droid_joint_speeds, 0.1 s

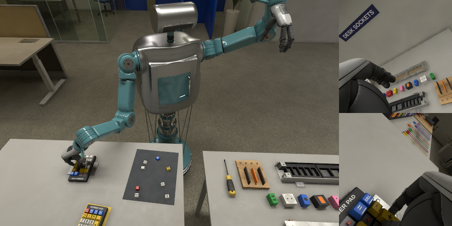R joints 26 11 40 99 -41 -102 55, 334 -595 35, 1 -2 -100, -39 -92 1, 2, tips 15 35 124, 17 59 125, 7 45 63. L joints 134 56 -66 94 93 -115 40, 395 323 529, 0 0 -100, -100 0 0, 96, tips 15 12 123, 21 -106 124, 4 -106 125. Torso joints 353. Base. Camera 939 -332 819, -69 26 -68, 35 94 0

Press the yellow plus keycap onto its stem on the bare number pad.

[0.06, 0.03, -0.05, 0.26, -0.07, -0.24, -0.19, 1.00, -0.008, -0.048, 0.020, -0.012, 0.037, 0.019, 0.000, 0.000, 0.000, 0.00, 0.09, 0.02, 0.03, 0.02, -0.01, -0.04, 0.00, 0.000, 0.000, 0.000, 0.000, 0.000, 0.000, 0.000, 0.000, 0.000, 0.001, 0.000, 0.000, 0.00]
